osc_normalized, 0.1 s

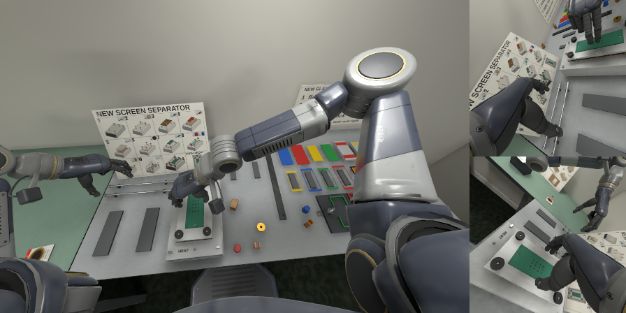R 317 107 147, 3 1 -100, -1 100 1, 63, tips 15 7 124, 24 86 126, 7 86 126, -10 41 65, -22 39 59. L 393 360 172, 0 0 -100, -65 76 0, 86, tips 15 4 125, 23 -97 126, 7 -97 125, -10 -40 66, -22 -39 60. Base. Head -6 52. Camera 108 -6 623, 62 -6 -78, -10 -99 0

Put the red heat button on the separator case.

[-0.009, -0.009, -0.002, -0.001, 0.001, 0.052, 0.23, 0.007, 0.128, -0.018, -0.006, -0.066, -0.006, -0.006, -0.067, -0.012, 0.000, 0.007, -0.010, 0.001, 0.001, -0.008, 0.000, 0.000, 0.000, 0.000, 0.000, 0.000, -0.79, 0.000, 0.000, 0.000, 0.000, 0.000, 0.000, 0.000, 0.000, 0.000, 0.000, 0.000, 0.000, 0.000, 0.000, 0.000, 0.000, 0.000, 0.000, 0.000, 0.000]
